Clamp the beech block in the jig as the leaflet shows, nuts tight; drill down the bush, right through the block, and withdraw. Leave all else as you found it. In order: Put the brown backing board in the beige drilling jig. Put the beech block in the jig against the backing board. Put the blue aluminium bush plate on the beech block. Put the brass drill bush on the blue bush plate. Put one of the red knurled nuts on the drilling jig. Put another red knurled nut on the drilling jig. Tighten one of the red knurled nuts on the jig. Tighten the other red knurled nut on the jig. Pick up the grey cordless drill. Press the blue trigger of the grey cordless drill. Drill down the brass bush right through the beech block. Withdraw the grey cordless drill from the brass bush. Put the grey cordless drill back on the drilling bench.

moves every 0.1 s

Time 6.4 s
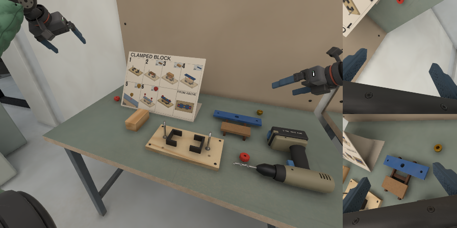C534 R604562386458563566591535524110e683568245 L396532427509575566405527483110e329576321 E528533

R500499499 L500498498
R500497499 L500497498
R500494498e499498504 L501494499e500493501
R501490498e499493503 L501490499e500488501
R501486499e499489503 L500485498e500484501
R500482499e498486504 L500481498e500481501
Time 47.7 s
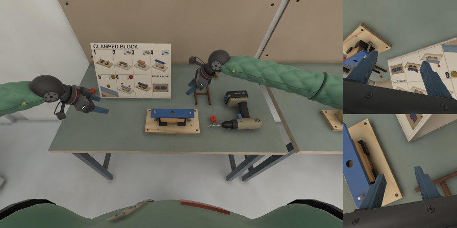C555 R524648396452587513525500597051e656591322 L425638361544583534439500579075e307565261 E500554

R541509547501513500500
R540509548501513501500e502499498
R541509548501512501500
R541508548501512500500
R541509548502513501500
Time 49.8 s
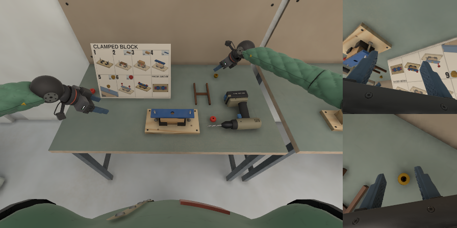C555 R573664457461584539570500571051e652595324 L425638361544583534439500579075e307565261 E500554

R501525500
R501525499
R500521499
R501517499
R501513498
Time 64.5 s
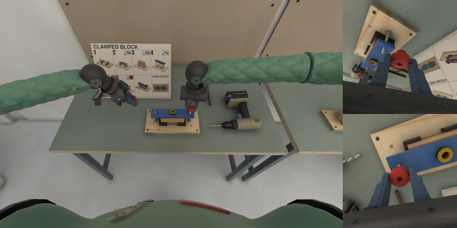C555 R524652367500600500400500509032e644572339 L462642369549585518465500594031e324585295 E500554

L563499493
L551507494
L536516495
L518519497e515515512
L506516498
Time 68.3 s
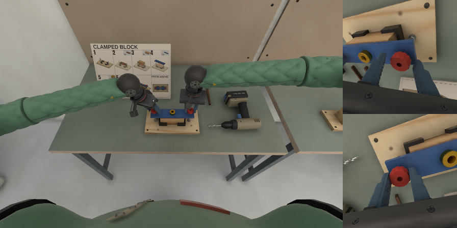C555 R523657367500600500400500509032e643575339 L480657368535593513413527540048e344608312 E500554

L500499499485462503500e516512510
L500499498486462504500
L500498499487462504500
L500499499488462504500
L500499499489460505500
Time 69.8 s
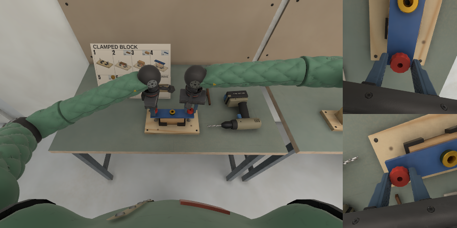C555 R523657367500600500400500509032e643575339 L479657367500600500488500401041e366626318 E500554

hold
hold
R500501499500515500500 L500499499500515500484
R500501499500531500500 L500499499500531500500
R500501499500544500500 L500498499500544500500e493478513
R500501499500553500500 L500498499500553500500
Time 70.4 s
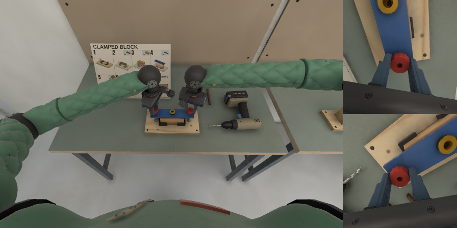C555 R523657367500600500411500546032e643578338 L479657367500600500451500413030e364621321 E500554

R500501499500557500500e499515496 L500498499500557500500
R500501499500557500500 L500498500500557500494
R500501499500558500500 L500498500500557500500
R500501499500559500500 L500498500500558500500
R500501499500559500500 L500498500500557500500
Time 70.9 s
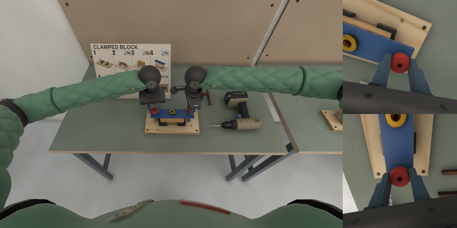C555 R523658367500600500495500600032e644587334 L479658367500600500400500499030e360609327 E500554

R500501499500559500500e497517496 L501498500500558500500
R500501499500558500500 L501498500500557500500
R500501499500557500500 L501499500500557500500e499480511
R500501499500558500500 L501499500500558500500
R500501499500558500500 L501499500500558500500
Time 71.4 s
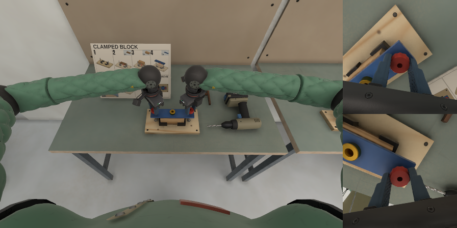C555 R523657367500600500584500554032e644595331 L479657367500600500450500586030e359598332 E500554

R500501499499559500500 L501499499500558500500
R500501499500558500500e495519494 L501499499500557500500
R500501499500559500500 L501499499500558500500
R500501499500557500500 L501499499500557500500
R500501499500558500500 L501499499500557500500e503482509
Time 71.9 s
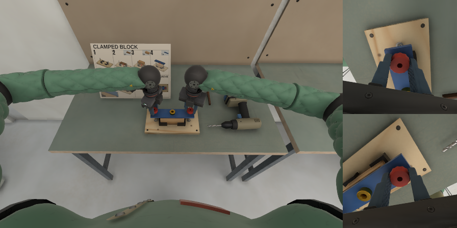C555 R523657367500600500588500453032e642605326 L479657367500600501551500586030e358589335 E500554

R500501499500558500500 L501499499500557500500
R500501499500556500500 L501499499500555500500
R500501499500548500500e493518494 L501499498500547500500
R500501499500538500500 L501499498500537501500
R500501499500521500500 L501499498500521501500
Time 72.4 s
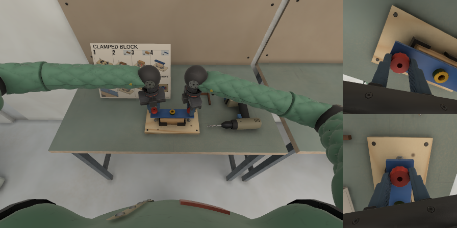C555 R523657367500600500517500402032e640614322 L479657367500600500599500514030e358581338 E500554

R500501499500508500500
hold
L501498498500500500500
hold
hold
R500499499 L500499499500500500500
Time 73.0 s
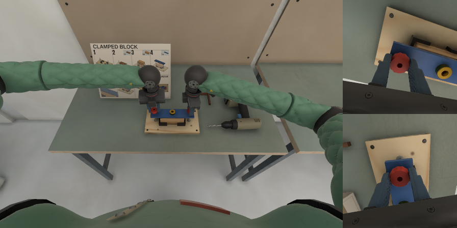C555 R523657366500600500511500401032e640615321 L479657367500600500600500507030e358580339 E500554

hold
hold
hold
R500500499500485500510 L500499499500484500511
R500500499500469500509 L501498498500468500500
R500500499500456500500 L501498498500456500500
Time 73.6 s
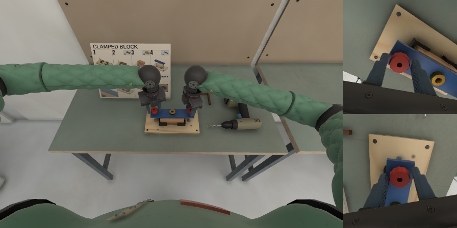C555 R523658366500600500539500408042e640613322 L479657367500600500593500536041e358582338 E500554

R500499500500448500500 L500499498500448500500
R500499499500444500500 L500500499500444500500
R500499499500444500500e502479511 L500499499500443500500e502516496
R501498499500444500500 L500499499500443500500
R501498500500442500500 L500499499500442500500
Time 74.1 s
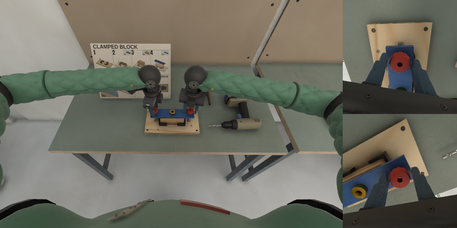C555 R523658367501600500599499487041e642603327 L479657367500600500516500599041e358591335 E500554

R500499499500443501500 L500499499501443500500
R499499499499443501500e500482510 L500498499501444500500
R500498499500442500500 L500499499500443500500
R500498499500442500500 L500500499500442500500
R500498498500443500500 L500499499500442500500e505518494
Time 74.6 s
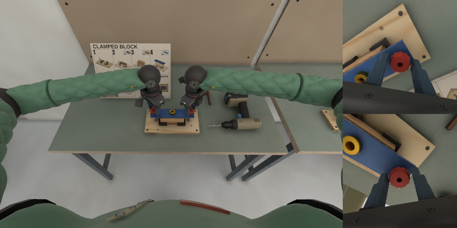C555 R523658367500600500561500580041e643593332 L479657367500600500423500563041e359601330 E500554

R500499499500443500500 L500499499500443500500
R500498499500442501500 L500499499500443500500
R500499499499444500500e498482509 L500499499500444501500
R500498499500443500500 L500499499501442501500
R499498499500442500500 L500499499501442500500
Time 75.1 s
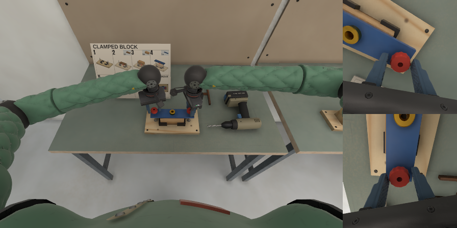C555 R523658366500600500460500592041e643584335 L479657367500600500407500463041e361611326 E500554

R500499499500442500500 L500499498500442500500
R500499499500444500500 L500499499500444500500
R500499499499445500500 L500499499500445500500
R499498499499453500500e496488507 L500499499500453500500
R500498499500466500484 L500499499500466500484
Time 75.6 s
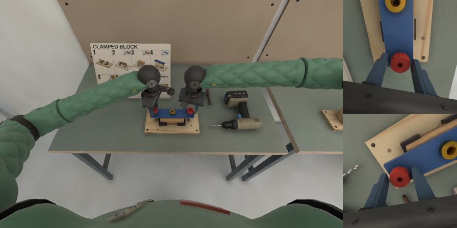C555 R523658367500600500402501521041e642576338 L479657367500600500476500403041e365624319 E500554

R500499499500496500500 L500499499500496501500e502499503
R500499499500524500500 L500499499500524501500
R500499499500544500500 L500499499501544500500
R500499499500553500500e500514496 L500499499501553500500
R500499499500557500500 L500499499500557500492
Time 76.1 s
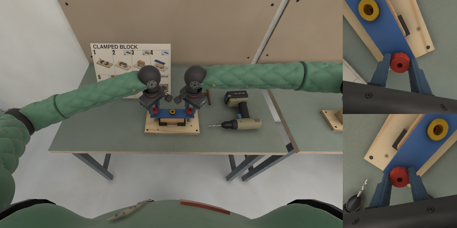C555 R523658367500600499432501573030e643580337 L479658367500600500425500433032e363618322 E500554

R500499499500557500500 L500499499500558500500
R500499499500556500500 L500499499500557500500
R500499499500558500500 L500499499500559500500
R500499499500558499500e497515497 L500499500500558500500
R500499499500557499500 L501499500500557500500
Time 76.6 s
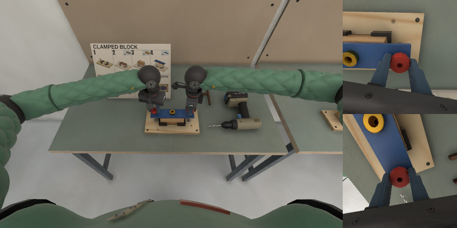C555 R523658367500600499530501596030e644588334 L479657367500600500406500533032e360607328 E500554

R500499499500558499500 L501499500501558500500e499479512
R500499499500557499500 L501499500501557500500
R500499499500558499500 L501499499500558500500
R500499499500556499500 L501499499500556500500
R500499499500556499500 L501499499500556500500
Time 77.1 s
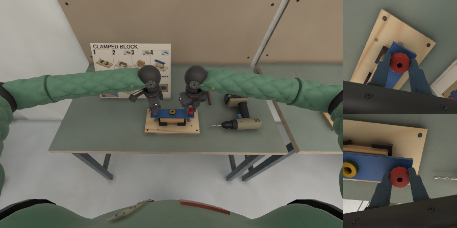C555 R523658366500600500598500522030e643598329 L479657367500600500481500598032e358596333 E500554

R500499500500557499500e495517495 L501499499500557500500
R500499500500558499500 L501499499500558500500
R500499500500556499500 L501499499500556500500
R500499500500557499500 L501499499500557500500e502482509
R500499499500557499500 L501499499500558500500
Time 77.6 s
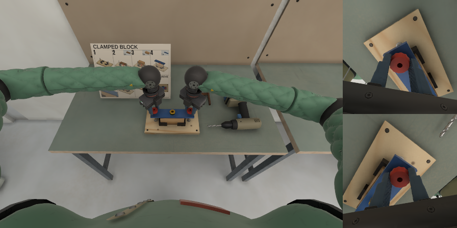C555 R523658367500600500567500426030e642608325 L479658367500600500576500565032e358587336 E500554

R500499499500554499500e493519494 L501499499500554500500
R500499499500548500500 L501499499500547500500
R500499499500536500500 L501499499500536500500
R500499499500519500500 L501499499500519500500
hold
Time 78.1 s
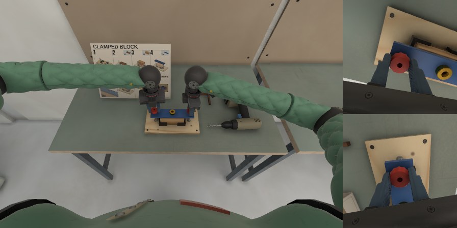C555 R523658366500600500511500401030e640616321 L479658367500600500600500508032e358581339 E500554

L501499499500501500500
hold
hold
L500499499500500500500
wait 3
R500499499500485500511 L501499499500484500510
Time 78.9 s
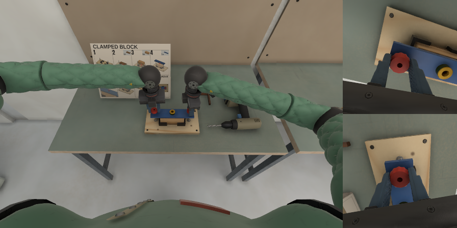C555 R523658366500600500511500401030e640616321 L479658367500600500600500506032e358580339 E500554

R500499499500469500500 L501499499500468500500
R500499499500456500500 L501499499500455500500
R500499500500447500500 L501499498500447500500
R501498499500444500500 L500499499500444500500
R501498499500444500500e502478512 L499499499500443500500
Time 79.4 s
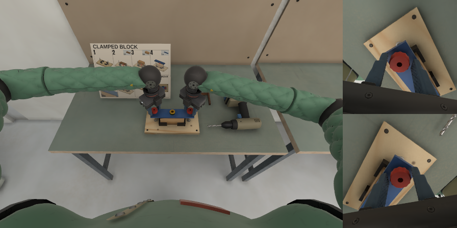C555 R523658366500600500579500438041e642608325 L479658367500600500565500576042e358588336 E500554

R500498499500442500500 L500499499501442500500
R500498499500444500500 L500498499501444500500e502516495
R500499499500442500500 L500499498500442500500
R500499499500443500500 L500499499500443500500
R499498499499444501500 L500499499501444500500
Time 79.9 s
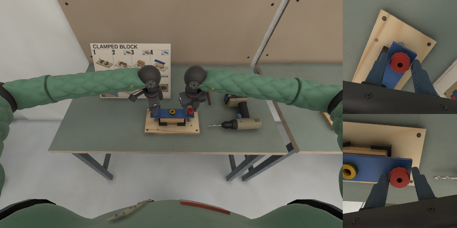C555 R523658366501600500592500539041e643597330 L479657367500600500464500593042e358597332 E500554

R500498499499443501500e499481509 L500499499501443500500
R500499499500442500500 L500499499500442500500
R500498499500444500500 L500499499500443500500
R500498499500443500500 L500499499500443500500e506519494
R500498499500443501500 L500499499500444500500
